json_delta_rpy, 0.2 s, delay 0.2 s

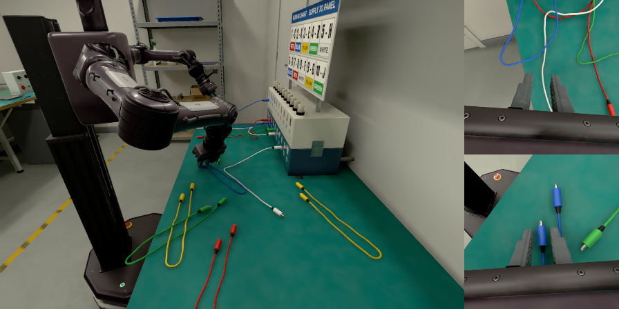R 329 -159 21, -19 54 -82, 95 32 0, 24. L 520 254 139, 45 -35 -82, -62 -79 0, 24. Base. Camera 189 -916 449, 29 84 -46, 94 -34 -2

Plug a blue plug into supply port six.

{"right": {"grip": 0.00}}
